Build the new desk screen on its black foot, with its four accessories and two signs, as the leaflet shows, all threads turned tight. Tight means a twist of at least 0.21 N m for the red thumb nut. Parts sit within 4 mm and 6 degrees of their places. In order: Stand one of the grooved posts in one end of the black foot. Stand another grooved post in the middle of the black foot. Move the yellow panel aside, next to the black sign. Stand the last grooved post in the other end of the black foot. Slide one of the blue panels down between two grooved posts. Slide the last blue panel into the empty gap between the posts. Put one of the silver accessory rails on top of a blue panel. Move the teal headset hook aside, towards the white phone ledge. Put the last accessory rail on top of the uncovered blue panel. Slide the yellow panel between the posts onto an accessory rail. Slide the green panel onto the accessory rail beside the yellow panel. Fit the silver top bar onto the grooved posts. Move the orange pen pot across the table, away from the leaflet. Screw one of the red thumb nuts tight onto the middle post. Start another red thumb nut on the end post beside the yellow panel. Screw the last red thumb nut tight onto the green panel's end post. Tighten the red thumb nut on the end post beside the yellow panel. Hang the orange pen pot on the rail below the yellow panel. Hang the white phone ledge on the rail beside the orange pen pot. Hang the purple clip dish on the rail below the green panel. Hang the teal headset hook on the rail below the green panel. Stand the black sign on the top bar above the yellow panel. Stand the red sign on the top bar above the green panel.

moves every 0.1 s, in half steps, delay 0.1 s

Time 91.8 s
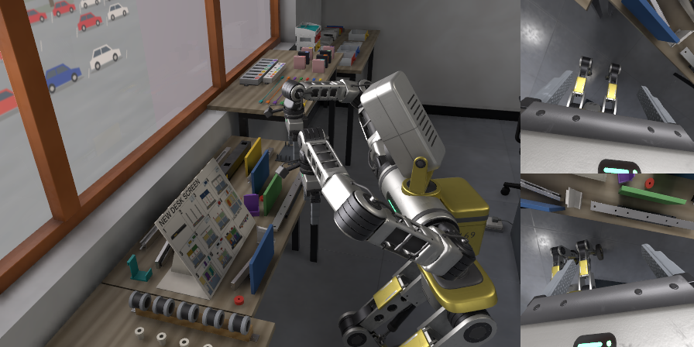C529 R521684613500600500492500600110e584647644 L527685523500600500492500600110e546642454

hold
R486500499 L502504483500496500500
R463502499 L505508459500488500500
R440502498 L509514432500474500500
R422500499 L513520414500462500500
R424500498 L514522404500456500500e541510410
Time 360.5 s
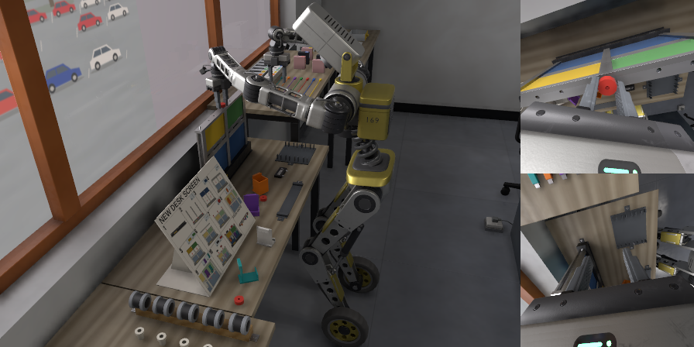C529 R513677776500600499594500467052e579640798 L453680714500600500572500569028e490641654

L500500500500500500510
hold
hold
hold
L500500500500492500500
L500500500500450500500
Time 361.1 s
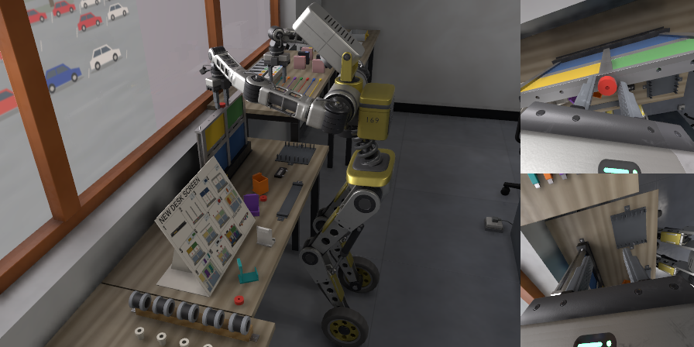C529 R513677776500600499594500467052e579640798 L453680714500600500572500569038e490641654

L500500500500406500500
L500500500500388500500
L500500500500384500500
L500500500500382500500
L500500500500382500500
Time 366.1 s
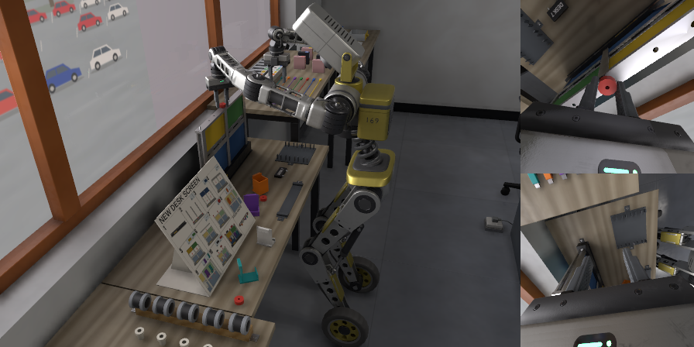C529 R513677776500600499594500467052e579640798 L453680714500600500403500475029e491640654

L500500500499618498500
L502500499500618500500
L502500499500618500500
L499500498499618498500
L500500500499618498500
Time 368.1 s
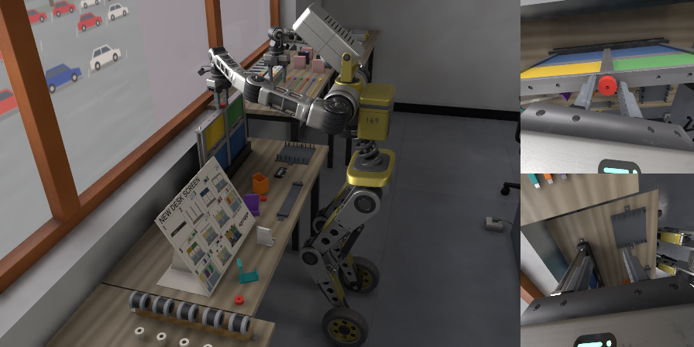C529 R513677776500600499594500467052e579640798 L453680714500600500552500585038e490641654

L500500500500384500500
L500500500500382500500
L500500500500382500500
L500500500500382500500
L500500500500384500500
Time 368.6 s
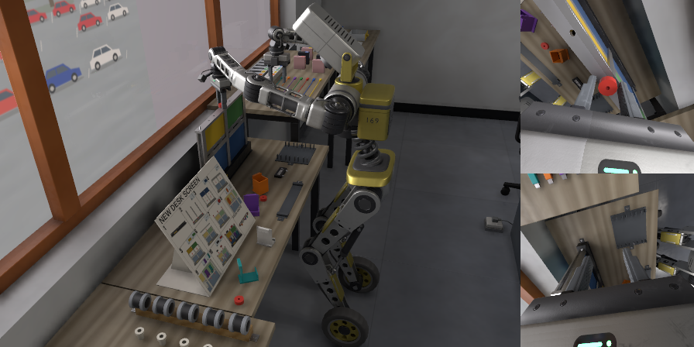C529 R513677776500600499594500467052e579640798 L453680714500600500448500585038e490641654

L500500500500384500500
L500500500500382500500
L500500500500382500500
L500500500500384500500
L500500500501384502500
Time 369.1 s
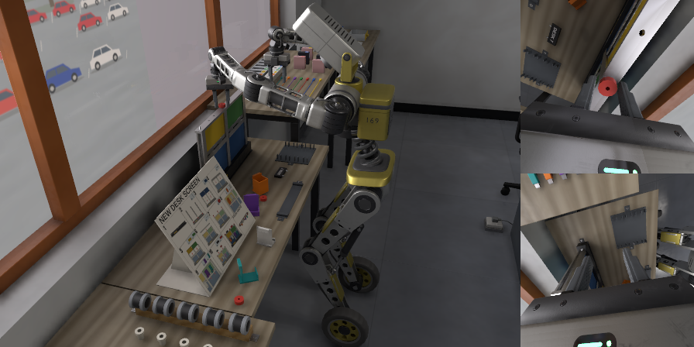C529 R513677776500600499594500467052e579640798 L453680714500600500400500492038e491640654

L500500500501382502500
L500500500500382500500
L500500500499382498500
L500500500500382500500
L500500500500384500500
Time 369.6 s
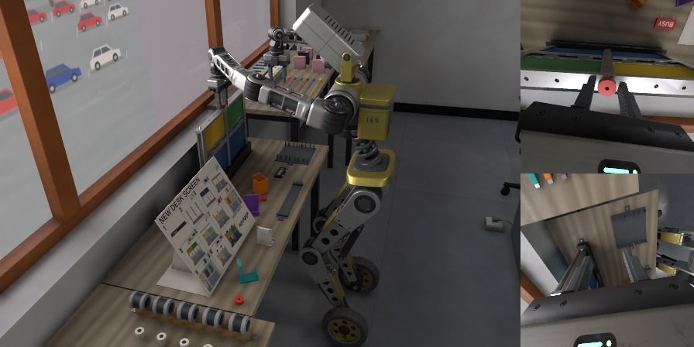C529 R513677776500600499594500467052e579640798 L453680714500600500463500407038e491640654

L499500498500384500500
L500500500500382500500
L500500500500382500500
L500500500500384500500
L500500500500384500500
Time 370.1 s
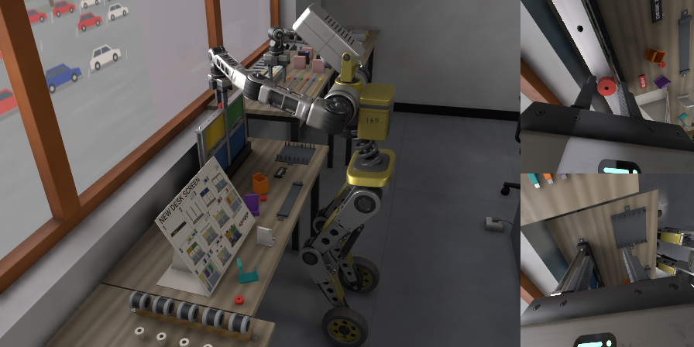C529 R513677776500600499594500467052e579640798 L453680714500600500566500425038e491639654

L500500500500382500500e503490501
L500500500500382500500
L500498500500390500500
L500500500499432498500
L500500500500476500500
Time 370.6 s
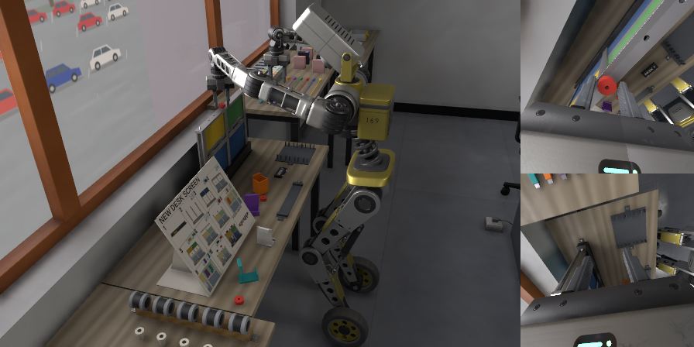C529 R513677776500600499594500467052e579640798 L453680714500600500598500519038e491637654

hold
hold
L500500500500500500482
hold
hold
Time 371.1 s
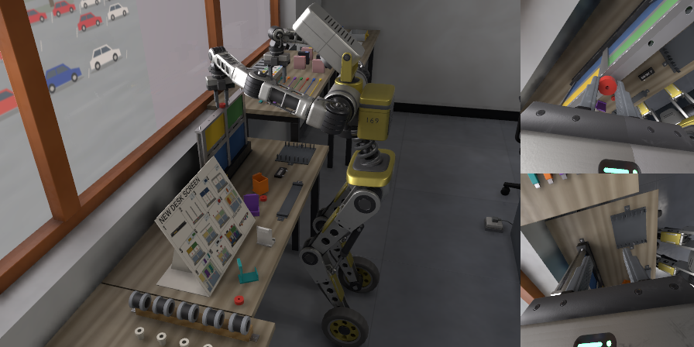C529 R513677776500600499594500467052e579640798 L453680714500600500597500524027e491637654

hold
L500500500500510500492
L500500500500550500500
L500500500499592498500
L500500500499612498500
L502500499500618500500
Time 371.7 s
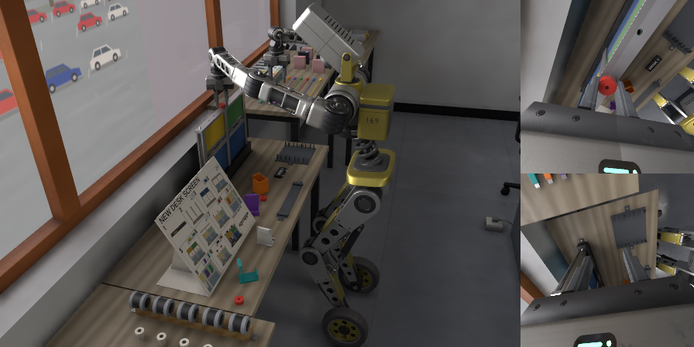C529 R513677776500600499594500467052e579640798 L452680714500600500599500487027e491638654

L502500499500618500500
L500500500500618500500
L500500500500618500500
L500500500500618500500
L500500500500618500500
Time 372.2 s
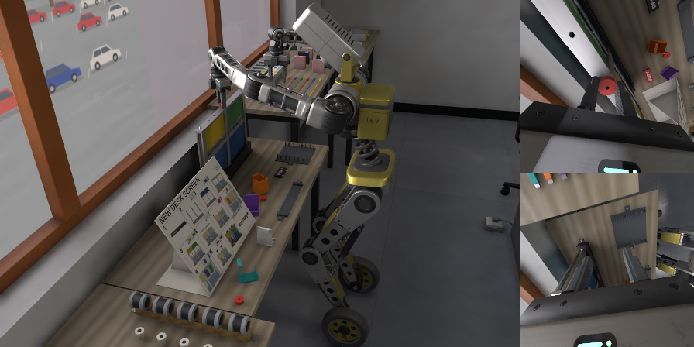C529 R513677776500600499594500467052e579640798 L453680714500600500533500406027e491639654

L500500500500618500500
L500500500500616500500
L500500500500616500500
L500500500499618498500
L500500500499618498500
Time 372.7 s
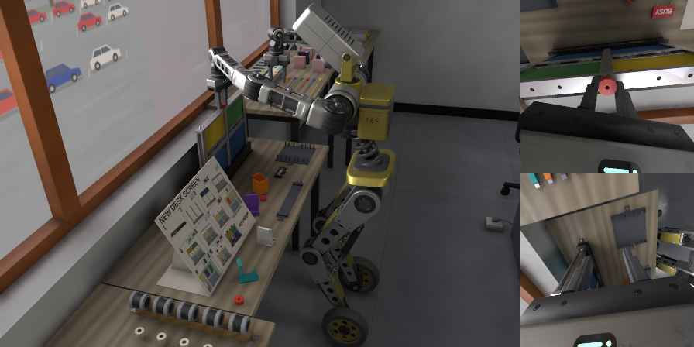C529 R513677776500600499594500467052e579640798 L453680714500600500431500428027e491640654

L502500499500618500500
L501500497500618500500
L501500497499618498500
L500500500499618498500
L500500500499618498500
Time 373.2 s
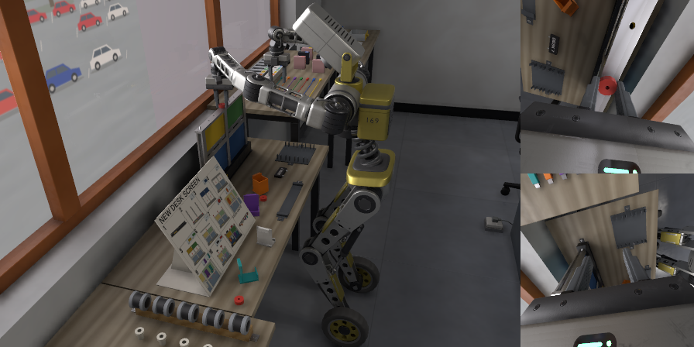C529 R513677776500600499594500467052e579640798 L453680714500600500405499530027e490640654

L502500499499616498500
L502500499500616500500
L502500499500618500500
L500500500497618499500
L500500500498618501500
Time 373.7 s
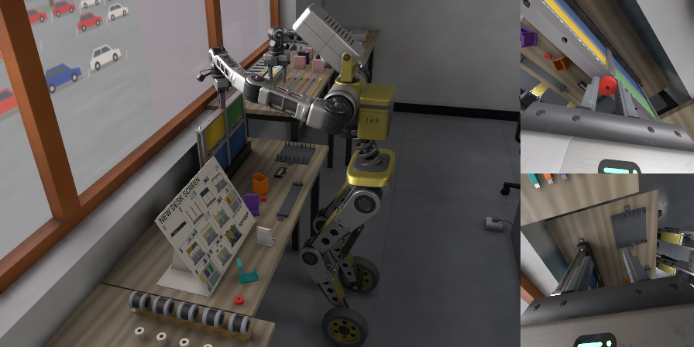C529 R513677776500600499594500467052e579640798 L453680714500600501484499599027e490641654

L501500497500618500500
L499500498500610500500
L500500500500568500500
L500500500498524501500
hold
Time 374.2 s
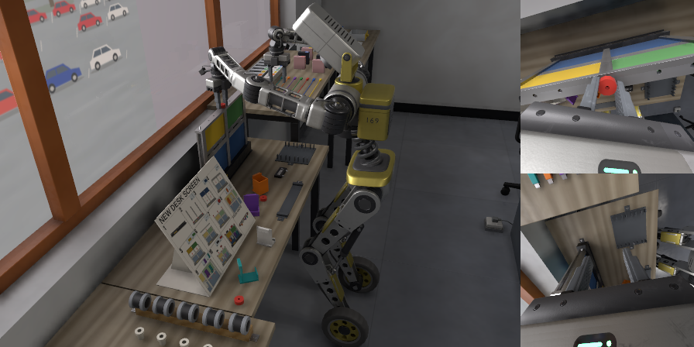C529 R513677776500600499594500467052e579640798 L453680714500600500571500570027e490641654

L500500500
L500500500500500500511
hold
hold
hold
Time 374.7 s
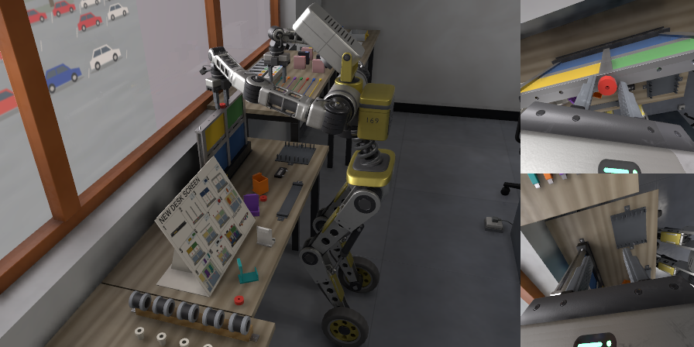C529 R513677776500600499594500467052e579640798 L453680714500600500573500569038e490641654

L500500500500492500500
L500500500500452500500
L500500500500408500500
L500500500500388500500
L500500500500384500500
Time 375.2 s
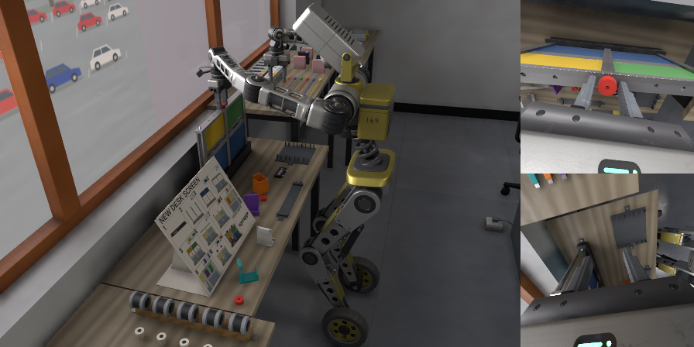C529 R513677776500600499594500467052e579640798 L453680714500600500534500594038e490641654

L500500500500382500500
L500500500500382500500
L500500500500384500500
L500500500500384500500
L500500500500384500500
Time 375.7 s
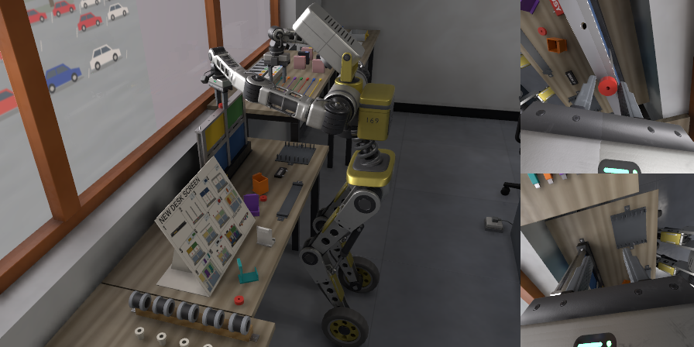C529 R513677776500600499594500467052e579640798 L453680714500600500432500573038e490641654

L500500500500384500500
L500500500500384500500
L500500500500384500500
L500500500500384500500
L500498500500384500500
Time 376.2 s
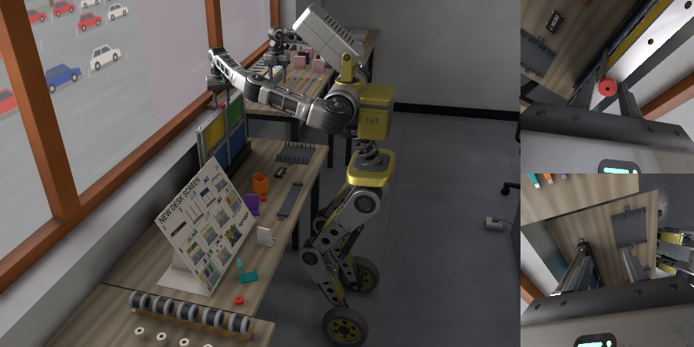C529 R513677776500600499594500467052e579640798 L453680714500600500404500473038e490640654

L500498500500384500500
L500500500500384500500
L500502500500384500500
L500500500500392500500
L500500500498432501500
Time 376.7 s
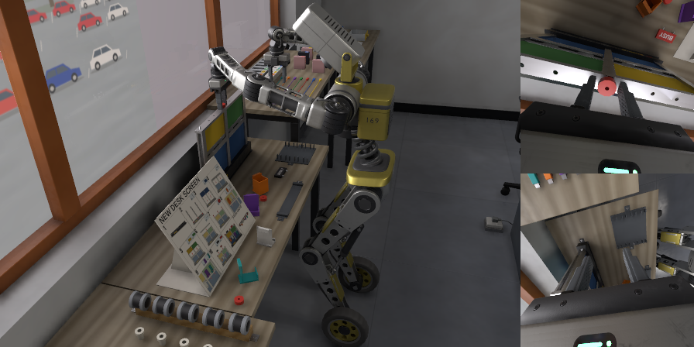C529 R513677776500600499594500467052e579640798 L453680714500600500479500402038e490640654

L500500500498476501500
L500500500500496500500
hold
hold
L500500500500502500482
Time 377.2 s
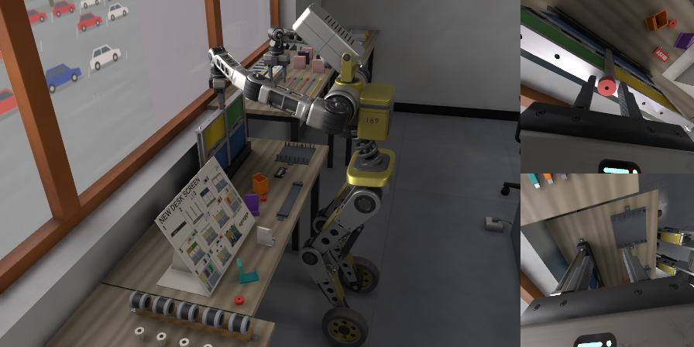C529 R513677776500600499594500467052e579640798 L453680714500600500500500400038e491640654

hold
hold
hold
L500500500500506500492
L500502500500544500500
L500502500500588500500
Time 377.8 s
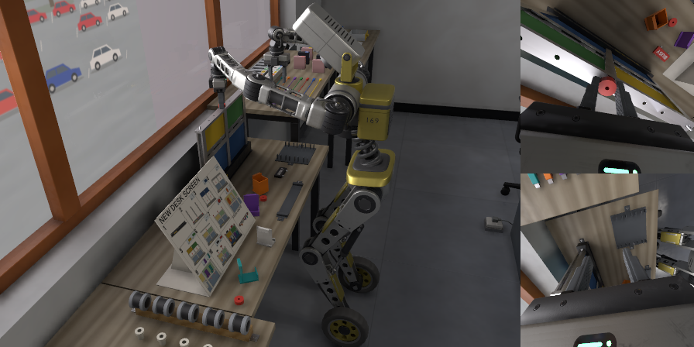C529 R513677776500600499594500467052e579640798 L453680714500600500498500400027e491640654

L500502500500606500500
L500502500500608500500
L500502500500610500500
L500502500500610500500
L500502500500610500500
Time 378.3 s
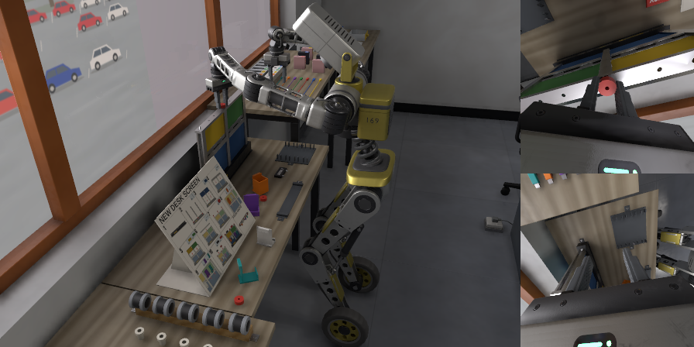C529 R513677776500600499594500467052e579640798 L453680714500600500418500442027e490640654

L500502500500602500500
L500502500500564500500
hold
L500500500499504498500
hold
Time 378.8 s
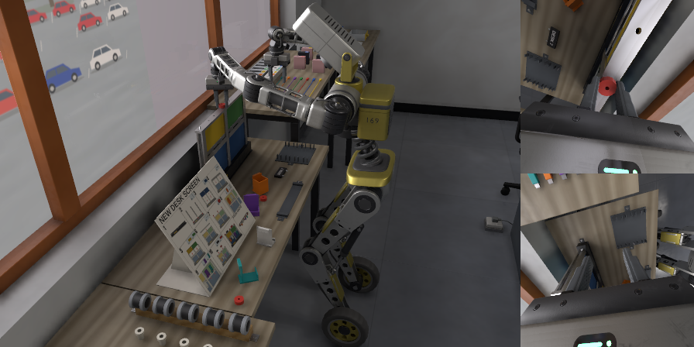C529 R513677776500600499594500467052e579640798 L453680713500600500400500508027e490641654

hold
L502500499500526500500
L502500499500552500500
L502502499500562500500
L500502500499564498500
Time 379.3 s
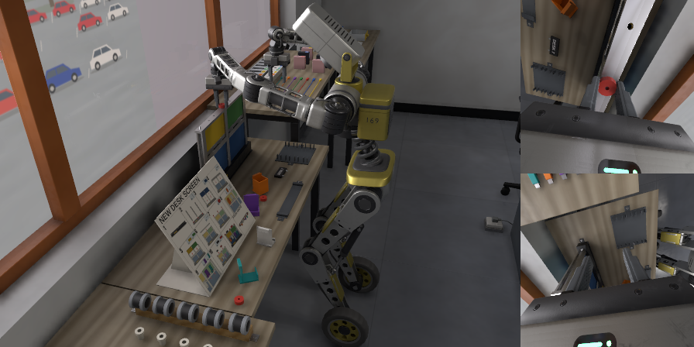C529 R513677776500600499594500467052e579640798 L453680713500600500404500528027e490641654

L500502500499564498500
L502502499500564500500
L502502499500564500500
L500502500499564498500
L500502500499566498500
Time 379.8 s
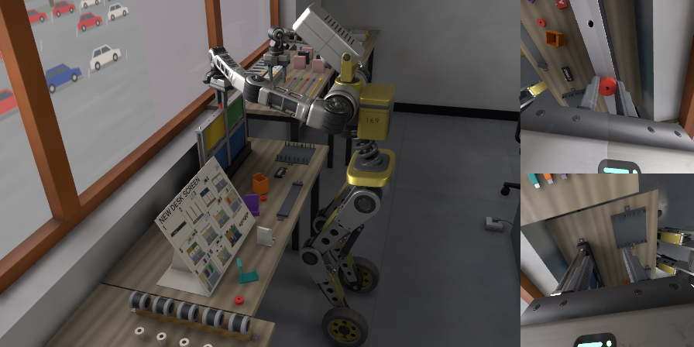C529 R513677776500600499594500467052e579640798 L453680714500600500436500577027e490641654

L502502499500562500500
L502502499500540500500
L502502499499518498500
hold
hold
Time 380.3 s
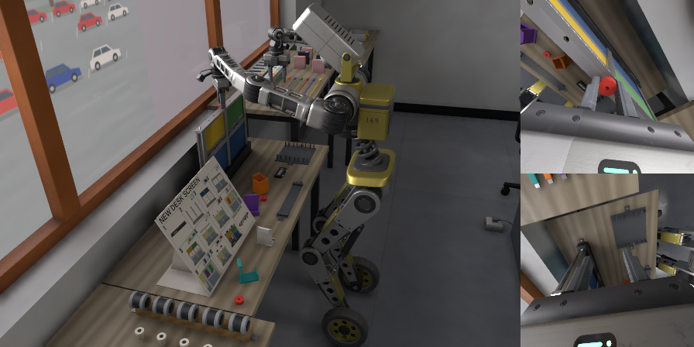C529 R513677776500600499594500467052e579640798 L452680714500600500470500595027e490641654

L502502499500504500524
hold
hold
hold
L500494500
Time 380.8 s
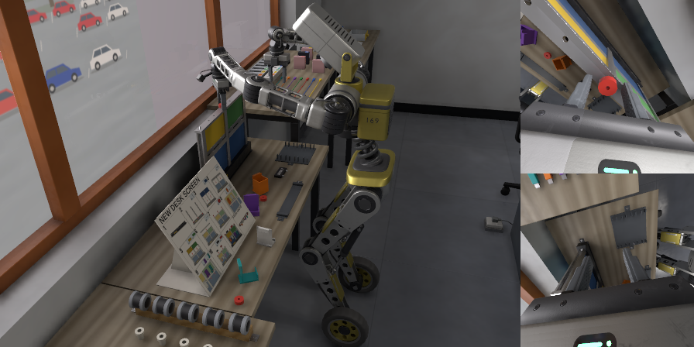C529 R513677776500600499594500467052e579640798 L453680714500600500472500596051e490641654

L500472500
L501444497
L504424482502502499500
L509418459506504498505
L512436432511506496500
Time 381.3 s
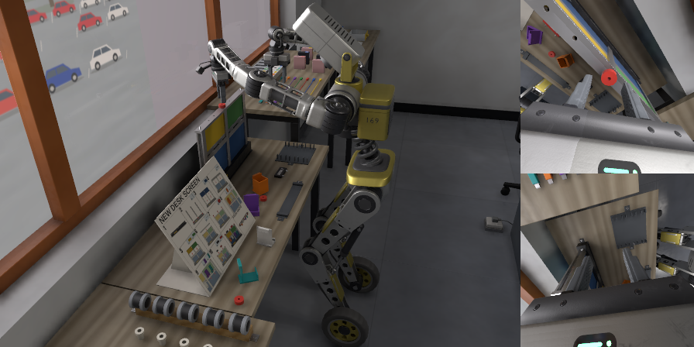C529 R513677777500600499594500467052e579640798 L453670712500600501472499596051e492636655

L512460411517508494500e465482368
L512482401521508493500e472494353
L513498396522510490500e482514356
L511512397520510491500
L509520397518508492500
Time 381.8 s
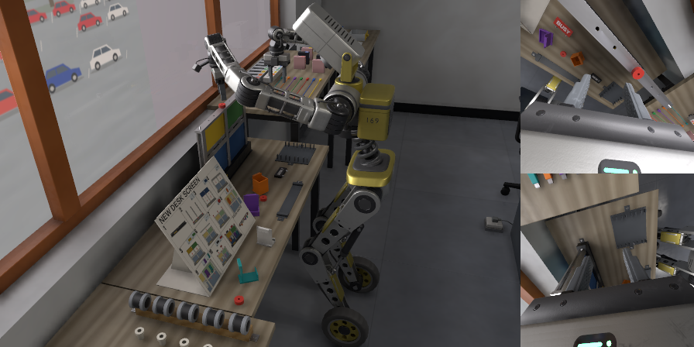C529 R513677776500600499594500467052e579640798 L456660689506598517479485597056e485633621

L510526399516506492500
L508530400514504493500
L506532401512498492500
L506534401509490489500
L508538402506484487500
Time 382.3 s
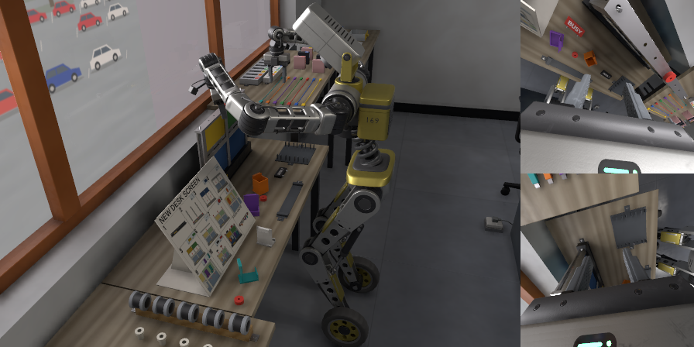C529 R513677776500600499594500467052e579640798 L459667661513594531482471594056e490645590

L506540403504480488500
L506540403501478489500e550522432
L506542403498478488500e551518440
L505544403496478489500e555516445
L505546403495478491500
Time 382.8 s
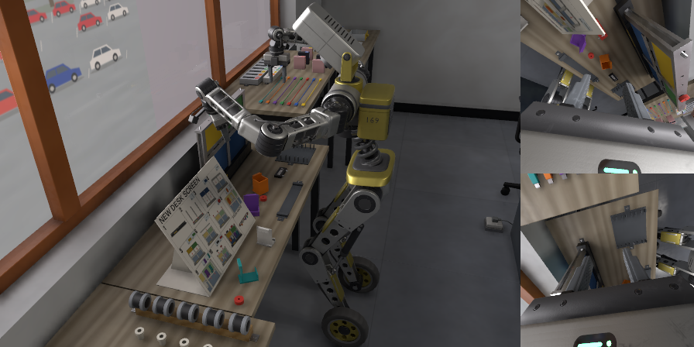C529 R513677776500600499594500467052e579640798 L461678634516591537461471588056e503652570

L504546403493476492500
L505550403493476492500
L505552403491476493500
L504550403489474493500
L505550403488474496500
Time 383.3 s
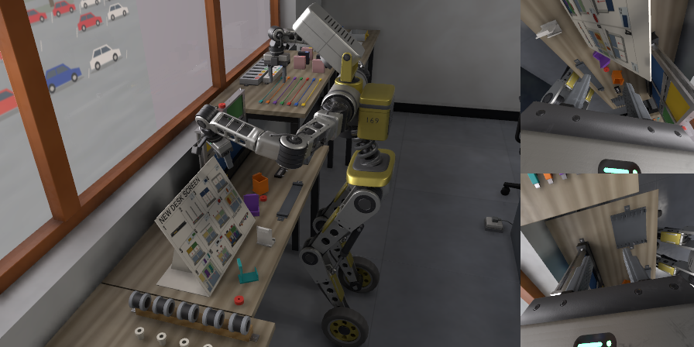C529 R513677776500600499594500467052e579640798 L462691607516592535441480578056e517657558

L506552403486474496500
L507554404486472496500
L505556405486472496500
L505556405484472497500
L507556404484470497500
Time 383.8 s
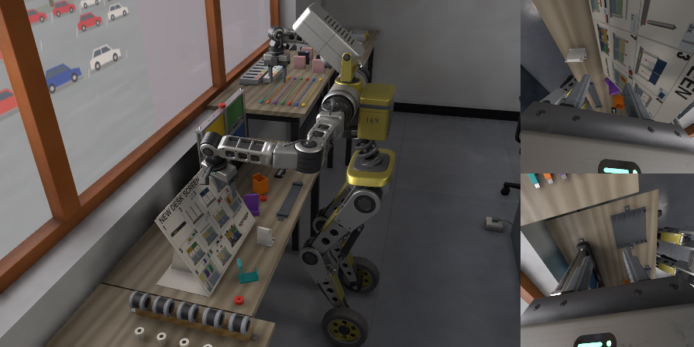C529 R513677776500600499594500467052e579640798 L464706581511595528422491561056e528658553

L508556406483470500500
L508558406484472501500
L508558406484478503500
L508558406484484503500
L510560408486488503500
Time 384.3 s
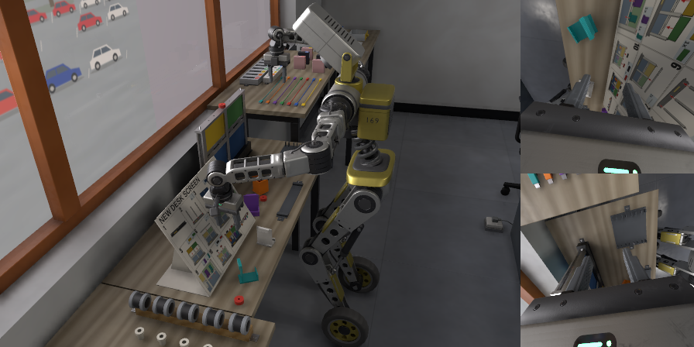C529 R513677776500600499594500467052e579640798 L466722555506599516408499540056e534658551

L511562409487492505500
L513562411487494505500
L516562412489496504500
L517564414491496503500
L517564420492496503500
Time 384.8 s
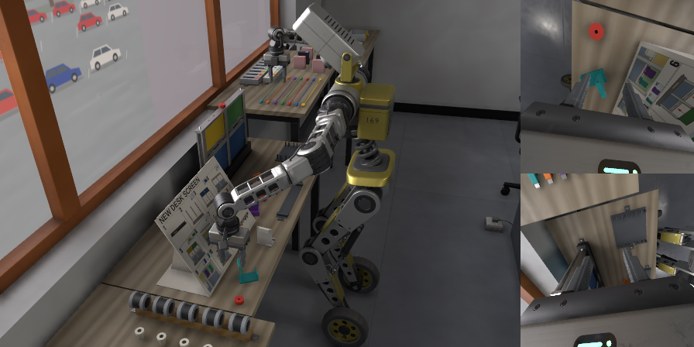C529 R513677776500600499594500467052e579640798 L469739530502600504405500532056e531659552

L516552435494498502500
L513536453
L507518477
L502506493
hold
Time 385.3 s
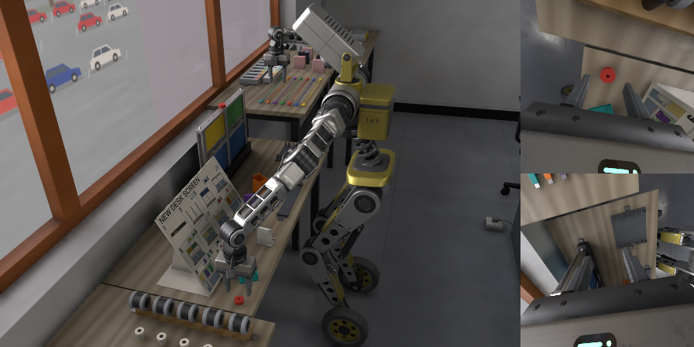C529 R513677776500600499594500467052e579640798 L473751514501600500405500531056e523664555

hold
L497514499498500501500
L497528499499500503500
L499536498
L500536500
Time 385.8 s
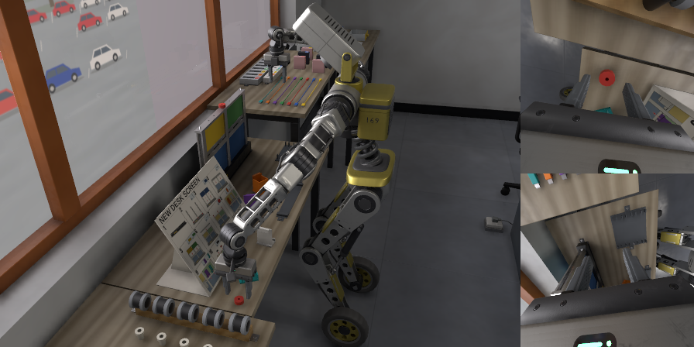C529 R513677776500600499594500467052e579640798 L473754514500600500405500531056e521666556

L500530500
L500520500
L500510500
hold
hold
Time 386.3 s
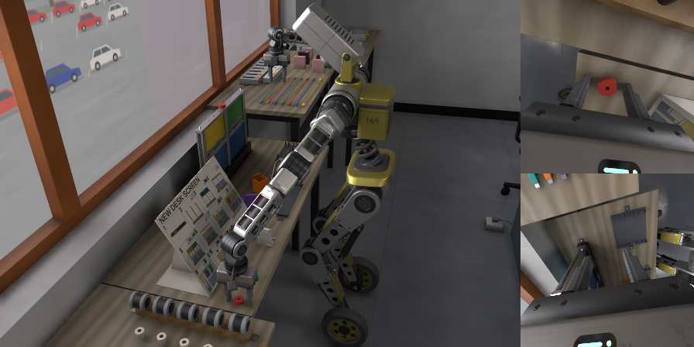C529 R513677776500600499594500467052e579640798 L473761514499600500405500531056e518671559

L500500500500500500464
hold
hold
hold
L500498500
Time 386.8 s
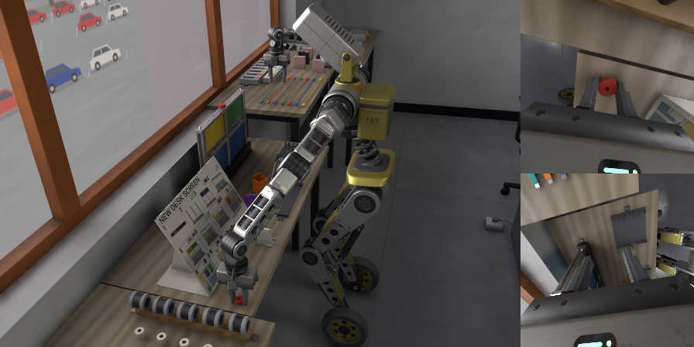C529 R513677776500600499594500467052e579640798 L473761514499600500405500531029e518671559

L498488501
L500476500
L500466500
L500460500
L500462500
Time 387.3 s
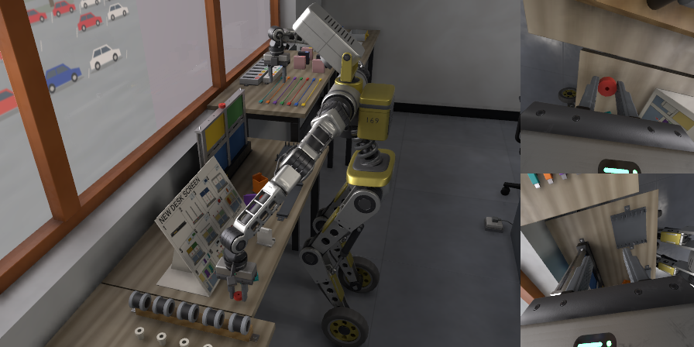C529 R513677776500600499594500467052e579640798 L472755514499600500405499531029e520667557

L500468500
L500482500
hold
L500500500
hold
L499496503500498500500
L491482518500492500500
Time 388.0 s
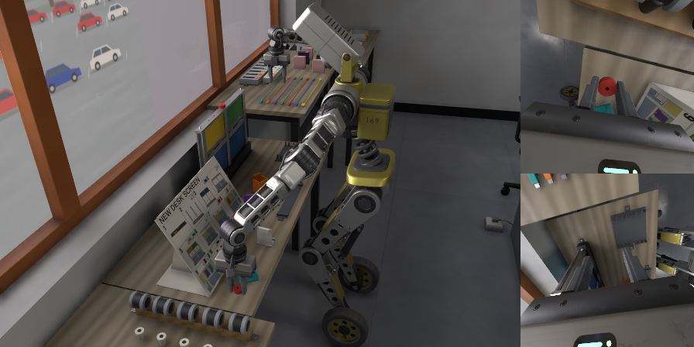C529 R513677776500600499594500467052e579640798 L473749514500600500405500531029e524663555

L481464538500484500500
L472446559500464500500
L468436572499444498500
L467432577497434499500
L470432578497428499500
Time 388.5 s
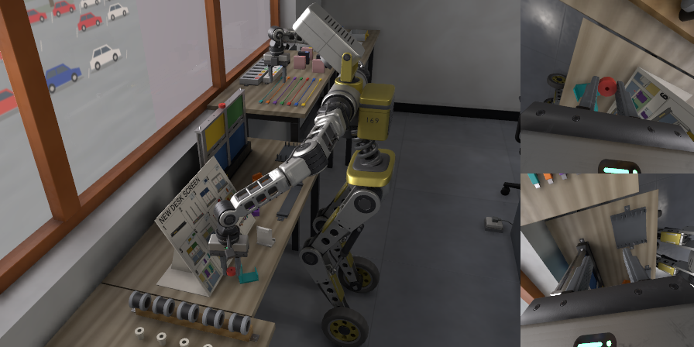C529 R513677776500600499594500467052e579640798 L467738526500600499400500505029e530659552

L473434579498426501500
L473436579498426501500
L473438581497428499500
L474438585497428499500
L476438584496428499500
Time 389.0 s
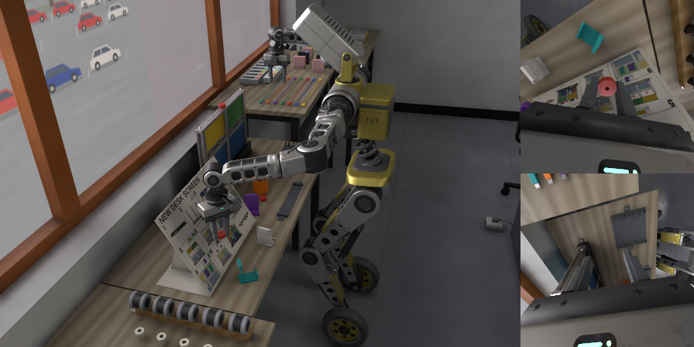C529 R513677776500600499594500467052e579640798 L459720548501600497419499442029e530658552

L476440584496428501500
L477442586496428501500
L480442588496428501500
L480442589496428501500
Re500500500 L480442589496426501500e446492534
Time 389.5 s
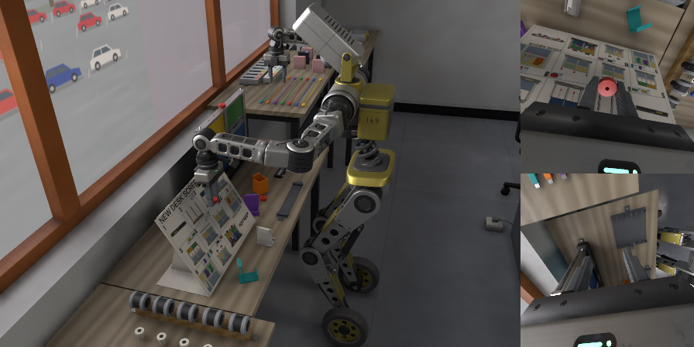C529 R513677776500600499594500467052e579640798 L453703571503600495473496404029e520659556

L480444589494426502500
L481446591495426504500
L482450593497424503500
L482450593498422505500e449476549
L482452595498420505500e453458552
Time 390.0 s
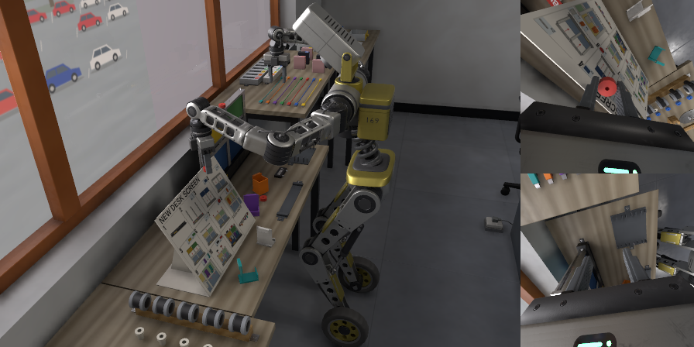C529 R513677776500600500594500467052e579640798 L448688596505600493541492409029e505656567

L482452595498418505500e460446554
L483456597498414507500e467438556
L484460599498412507500e472434560
L483464597498410507500e474442566
L482468595501412508500e475458568
